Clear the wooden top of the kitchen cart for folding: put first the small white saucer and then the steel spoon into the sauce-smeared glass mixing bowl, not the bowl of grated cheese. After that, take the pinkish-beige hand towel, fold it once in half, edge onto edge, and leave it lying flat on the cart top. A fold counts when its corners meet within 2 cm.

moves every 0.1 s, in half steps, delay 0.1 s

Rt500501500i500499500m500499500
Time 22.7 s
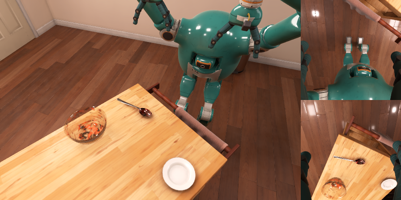C549 R502590435500600500594500465126t500425646i512574647m488574647e483569496 L573592391499600500406499535126t500575645i512426647m488426647e638570402

R491506508500496500500t500509500i500491500m500491500
R477516522497488500500t500512500i500488500m500488500
R456530541493478501500t500511499i500489499m500489499
R436542558491470502500t500508499i500490499m500490499e434554562
R433544560493468501500t500506500i500489500m500489500e440558565
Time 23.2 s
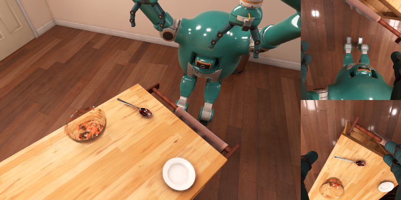C549 R496595441500600497597499476105t500438646i512560647m488560647e476573501 L574592391499600500406499535126t500575645i512426647m488426647e638570402

R440540552494472502500t500506500i500488500m500488500e453554559
R447534546494474502500t500506500i500488500m500488500e465548555
R458530537496476501500t500507500i500488500m500488500e473542546
R465528529497480503500t500508500i500488500m500488500e480536535
R469526523497482503500t500509500i500488500m500488500e483532530
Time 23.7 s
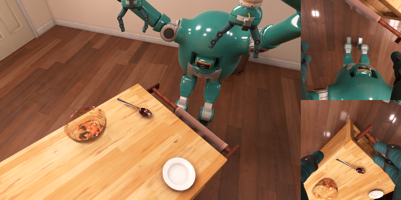C549 R481605453501600490600499502077t500448646i512542647m488542647e464588517 L573592392499600500406499535126t500575645i512426647m488426647e638570402

R472524520497482503500t500509500i500488500m500488500e485532526
R475524513495482504500t500509500i500488500m500488500e484534518
R479526507494480505500t500509500i500495500m500495500e487530516
R482526500494480505500t500512500i500495500m500495500e492522519
R488530489492476506500t500512500i500496500m500496500e499512521
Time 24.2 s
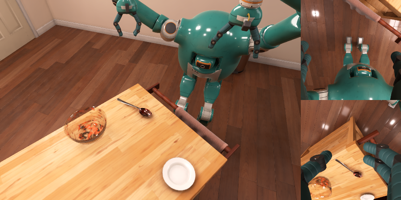C549 R475612456500599486598503520049t500462646i512528647m488528647e459597523 L573592391499600500406499535126t500575645i512426647m488426647e638570402

R494534474491472508500t500508500i500499500m500499500
R504536455492472509500t500505499i500494499m500494499
R516532438490472510500t500503500i500499500m500499500
R528532420489474512500t500506499i500496499m500496499e451560393
R536528408489474512500t500512497i500492498m500492498e454564369
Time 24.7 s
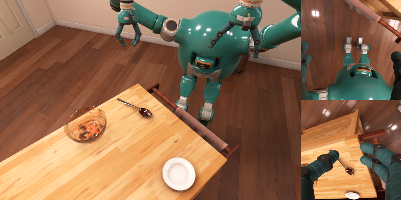C549 R476620445496597477589513543033t500473645i512523646m488523646e456602520 L573592391499600500406499535126t500575645i512426647m488426647e638570402

R542526403489474512500t500501500i500501500m500501500e476540380
R544526402487474513500e495514403
R543528405487476513500e504506414
R540526404489476512500e507510417
R539528403489474512500e512506423
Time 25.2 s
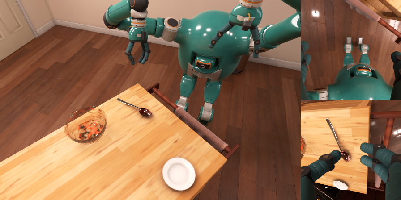C549 R487628419492594466575528560030t500476645i512523646m488523646e450611490 L574592392499600500406499535126t500575645i512426647m488426647e638570402

R538528404487474513500e514510429
R539526406487474513500
R540528404487474513500
R539528403487474513500
R539528403489476512500
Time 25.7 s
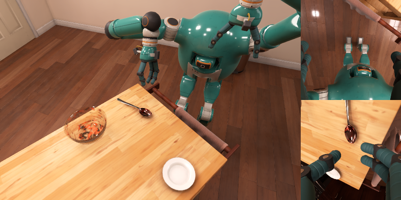C549 R498635393490589455554543572031t500475645i512523646m488523646e455615469 L573592391499600500406499535126t500575645i512426647m488426647e638570402

R538528404489476512500
R540528404487474513500
R540528404487474513500
R539528403487474513500
R536528403487474513500
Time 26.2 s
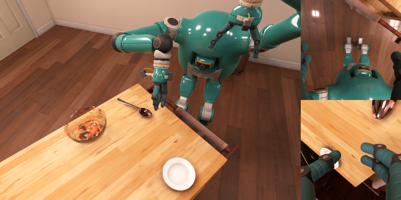C549 R509642366492583444530555578031t500475645i512523646m488523646e464621451 L573592391499600500406499535126t500575645i512426647m488426647e638570402

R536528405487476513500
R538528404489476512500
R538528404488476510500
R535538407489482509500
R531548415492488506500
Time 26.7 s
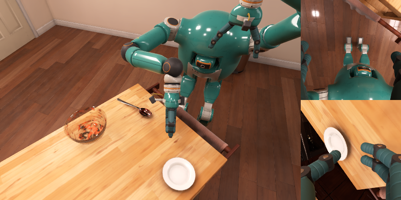C549 R520650340497576435506565576031t500475645i512523646m488523646e477627437 L573592391499600500406499535126t500575645i512426647m488426647e638570402

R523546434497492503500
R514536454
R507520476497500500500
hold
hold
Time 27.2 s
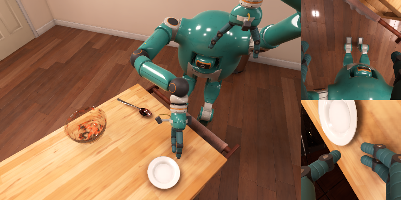C549 R526659327499574433501567574031t500475645i512523646m488523646e488631429 L573592391499600500406499535126t500575645i512426647m488426647e638570402

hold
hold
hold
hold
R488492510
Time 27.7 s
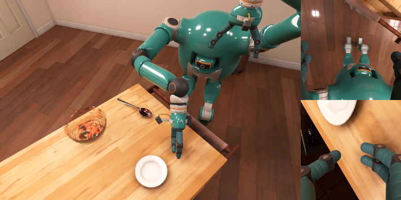C549 R526659327499574433501567574031t500475645i512523646m488523646e488632429 L573592391499600500406499535126t500575645i512426647m488426647e638570402

R474486519
R459488513
R449496504
R443500497
R446502498
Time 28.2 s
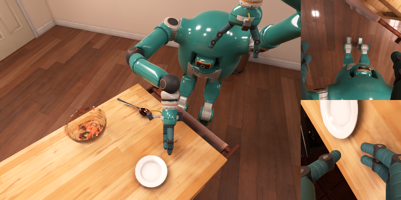C549 R516657330499574433501567574031t500475645i512523646m488523646e482631433 L573592391499600500406499535126t500575645i512426647m488426647e638570402

R467500498
hold
R500500500
R500500500
R498500501
R492498509
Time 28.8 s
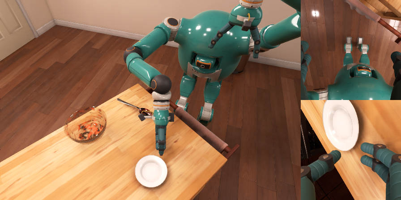C549 R510657329499574433501567574031t500475645i512523646m488523646e479631435 L573592391499600500406499535126t500575645i512426647m488426647e638570402

R483496514
R475498510e481494515
R470500501
R467500498
R469500497
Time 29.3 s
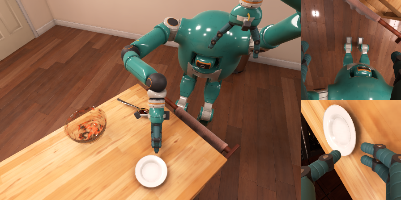C549 R505656331499574433501567574031t500475645i512523646m488523646e476630437 L573592391499600500406499535126t500575645i512426647m488426647e638570402

R480500498
hold
hold
hold
R498514488
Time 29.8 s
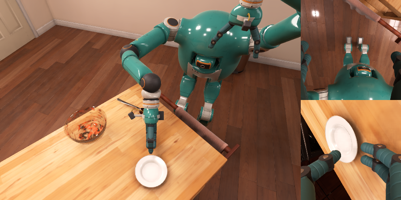C549 R501656331499574433501567574031t500475645i512523646m488523646e475631438 L573592391499600500406499535126t500575645i512426647m488426647e638570402

R498526478
R498528476
R498518476
R499510477
R500504482
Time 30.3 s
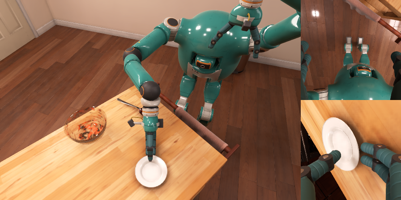C549 R501661325499574433501567574031t500475645i512523646m488523646e479633435 L573592391499600500406499535126t500575645i512426647m488426647e638570402

R501502489
R499500496
hold
hold
Rt500504500i500496500m500496500
hold
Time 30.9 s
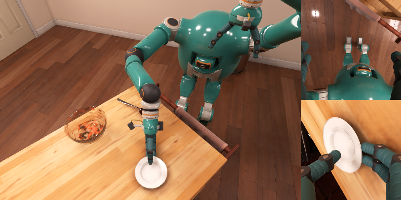C549 R501662323499574433501567574031t500475645i512524646m488524646e481633433 L573592391499600500406499535126t500575645i512426647m488426647e638570402

Rt500504500i500496500m500496500
Rt500504500i500496500m500496500
Rt500504500i500496500m500496500
Rt500504500i500496500m500496500
Rt500504500i500496500m500495500
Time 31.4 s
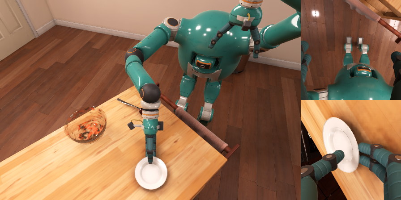C549 R501662323499574433501567574020t500481645i512518646m488519646e481633433 L573592391499600500406499535126t500575645i512426647m488426647e638570402

Rt500504500i500496500m500495500
Rt500504500i500495500m500495500
Rt500504500i500495500m500495500
Rt500504500i500495500m500495500
Rt500504500i500495500m500495500
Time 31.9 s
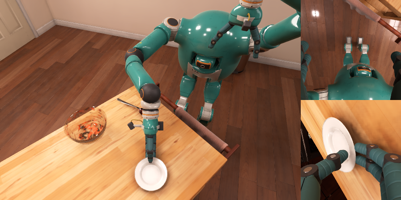C549 R501662323499574433501567574008t500488645i512513647m488513647e481633433 L573592391499600500406499535126t500575645i512426647m488426647e638570402

Rt500504500i500495500m500494500
Rt500504501i500495500m500494500
R500496500t500504498i500497498m500496498
R500490500t500511494i500491495m500491495
R497482500t500519489i500486492m500486492
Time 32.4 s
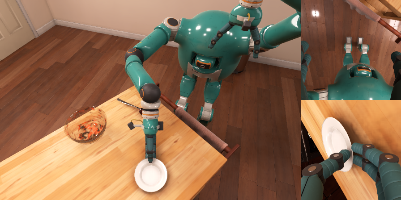C549 R501661323499574433501567574001t500491646i512508647m488508648e481632433 L573592391499600500406499535126t500575645i512426647m488426647e638570402

R494472502502502499500t500519489i500485493m500485492
R483458511504504499500t500519489i500485493m500485492
R468446521506508501500m500485493
R452436529507512499500
R444430533510514500500
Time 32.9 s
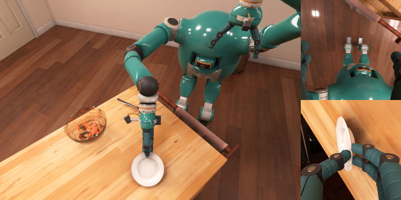C549 R497653326497576435504565576000t500492645i512507646m488507646e480627434 L573592391499600500406499535126t500575645i512426647m488426647e638570402

R438430538512514498500
R437430539512514498500
R435436541512514498500
R433442542512514498500
R428452544510514500500
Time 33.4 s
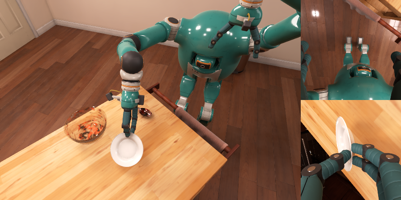C549 R480635336490582444514557581000t500492645i512507646m488507646e478616437 L573592391499600500406499535126t500575645i512426647m488426647e638570402

R424460547511514501500
R420472548513516500500
R419480549512516498500
R414486553510516500500
R412490554510514500500
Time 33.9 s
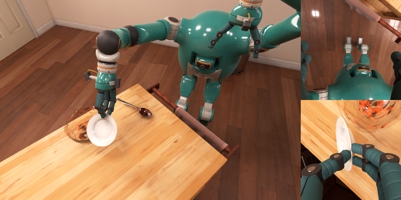C549 R460625348485588454526548584000t500492645i512507646m488507646e476608442 L573592391499600500406499535126t500575645i512426647m488426647e638570402

R424494547510512500500
R442494537508510501500
R464496522506506501500
R483498511
hold
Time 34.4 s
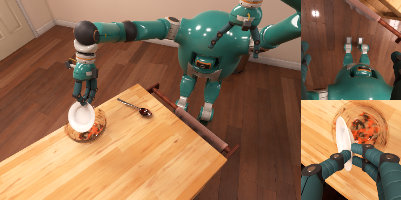C549 R442624359481591463535541584000t500492645i512507646m488507646e475604444 L573592391499600500406499535126t500575645i512426647m488426647e638570402

hold
hold
R499528498503502497500
R499556498508502494500
R497568500512500493500
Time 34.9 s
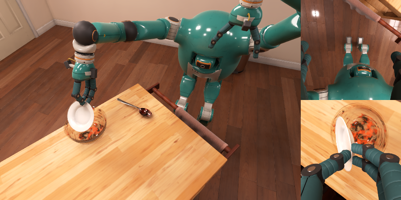C549 R441626360481592464536540584000t500492645i512507646m488507646e474605444 L574592391499600500406499535126t500575645i512426647m488426647e638570402

R498562501511498494500
R501552502508500494500
R500542500506500495500t500515492i500489496m500490496
R499532498505500496500t500505498i500496499m500496499
R500522500503500497500t500499500i500501500m500501500
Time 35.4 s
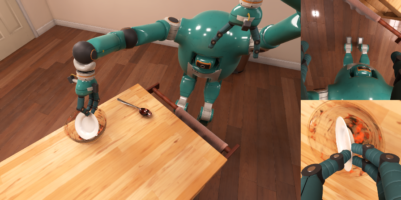C549 R441641360487595472538530587000t500492645i512507646m488507646e475611441 L573592391499600500406499535126t500575645i512426647m488426647e638570402

R500510500502500499500t500498500i500502500m500502500
Rt500498499i500503499m500503499
R500500500t500497500i500504500m500504500
Rt500496500i500505500m500505500
Rt500496500
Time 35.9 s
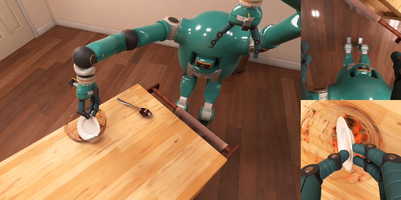C549 R441645360488596474538529588005t500488645i512511646m488510646e475612441 L573592391499600500406499535126t500575645i512426647m488426647e638570402

hold
Ri500501500m500501500
hold
R503498503
R505494509
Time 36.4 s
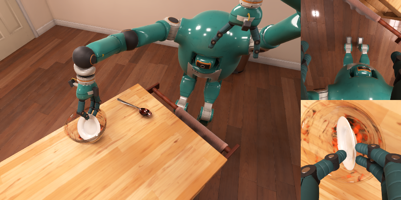C549 R441645360488596474538529588013t500484645i512515646m488514646e475612441 L573592391499600500406499535126t500575645i512426647m488426647e638570402

R507490515
R511486520
R515482524
R521476532
R527470542
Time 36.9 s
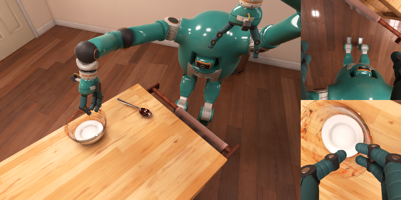C549 R443641364488596474538529588013t500484645i512515646m488515646e469613447 L573592391499600500406499535126t500575645i512426647m488426647e638570402

R534470547499500498500t500496500i500504500m500504500
R545482548494502502500
R558500548488506505500
R569518546481508505500
R577530543477508506500
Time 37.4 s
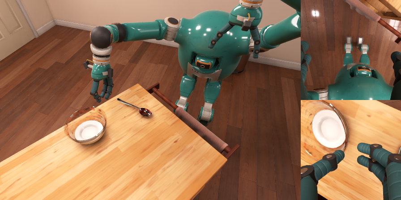C549 R454636376485594470539534585020t500481645i512519646m488518646e458614462 L573592391499600500406499535126t500575645i512426647m488426647e638570402

R584540542475508508500
R590546543475510508500
R587550542477510506500
R583556541477508506500
R568552532481506505500
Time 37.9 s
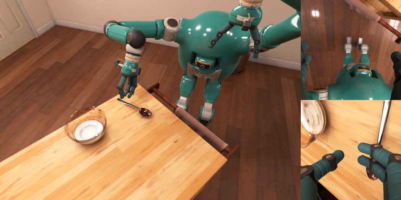C549 R475647388474583451543556571021t500480645i512519646m488518646e451619477 L573592391499600500406499535126t500575645i512426647m488426647e638570402

R550540523487504503500
R529522513
hold
R501502502500500500500
hold
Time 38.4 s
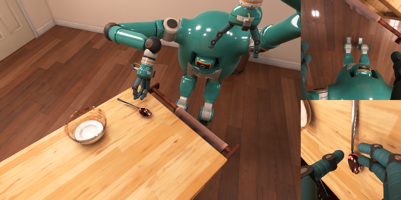C549 R486655393470576443543564563021t500480645i512519646m488518646e450622478 L573592391499600500406499535126t500575645i512426647m488426647e638570402

hold
R497514487500504500500
R494528474500508500500
R493534472500510500500
R493528479
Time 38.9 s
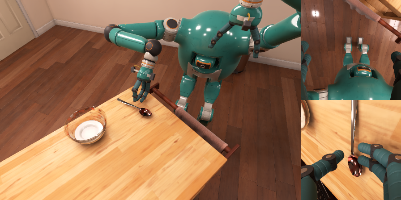C549 R485658391468576444545564562021t500480645i512519646m488518646e451625475 L573592392499600500406499535126t500575645i512426647m488426647e638570402

R494520487500504500500
R495514491
R498508494
hold
R500500500
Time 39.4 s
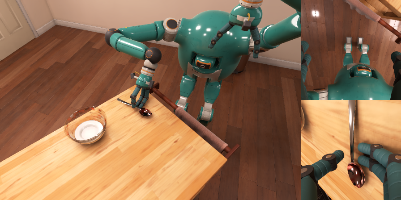C549 R484663387466576445548564560021t500480645i512519646m488518646e452628472 L573592391499600500406499535126t500575645i512426647m488426647e638570402

Ri500501501
Rt500503500i500497500m500497500
R500504500t500504500i500496500m500496500
R500508500i500495500m500496500
R500508500t500504500i500496500m500496500
R500508500t500504500i500496500m500496500
R499510498t500504500i500497500m500496500
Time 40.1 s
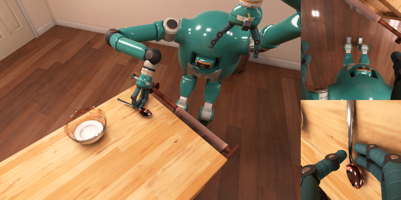C549 R484664387466576445548564560010t500485645i512512646m488514646e452628472 L574592392499600500406499535126t500575645i512426647m488426647e638570402

R499512498t500504500i500497501m500496500
Rt500499500i500498501m500496500
R499510498t500499500i500503501m500496500
Rm500496501
Ri500502501m500501500
